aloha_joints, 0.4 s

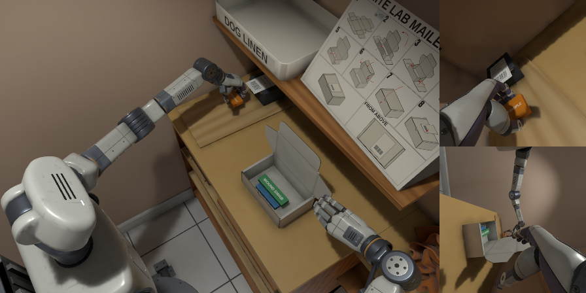R joints 57 50 -37 75 127 -80 -112, 614 -249 1010, 51 54 -67, -47 83 31, 94, tips 15 -8 124, 21 101 126, 4 101 125, -13 102 122, -28 101 104. L joints 65 30 -34 41 53 -63 -15, 766 385 866, -1 0 -100, -98 18 1, 43, tips 15 -16 124, 21 -74 125, 4 -75 125, -13 -74 122, -28 -70 109. Torso joints 638. Base. Camera 189 -404 1894, 30 50 -81, 79 -60 -8
[1.141, 0.522, -0.588, 0.716, 0.916, -1.099, -0.266, 0.45, 0.015, -0.016, 0.124, 0.021, -0.074, 0.125, 0.004, -0.075, 0.125, -0.013, -0.074, 0.122, -0.028, -0.070, 0.109, 0.992, 0.873, -0.645, 1.309, 2.210, -1.402, -1.960, 0.98, 0.015, -0.008, 0.124, 0.021, 0.101, 0.126, 0.004, 0.101, 0.125, -0.013, 0.102, 0.122, -0.028, 0.101, 0.104, 0.638, 0.000, 0.000, 0.000]

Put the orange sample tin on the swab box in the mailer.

[1.032, 0.624, -0.629, 1.174, 0.858, -1.252, 0.081, 0.30, 0.016, -0.029, 0.123, 0.021, -0.065, 0.123, 0.004, -0.072, 0.124, -0.013, -0.072, 0.121, -0.027, -0.070, 0.109, 0.993, 0.871, -0.646, 1.305, 2.209, -1.403, -1.961, 0.97, 0.015, -0.007, 0.125, 0.021, 0.101, 0.126, 0.004, 0.102, 0.125, -0.013, 0.102, 0.122, -0.028, 0.101, 0.104, 0.638, 0.000, 0.000, 0.000]
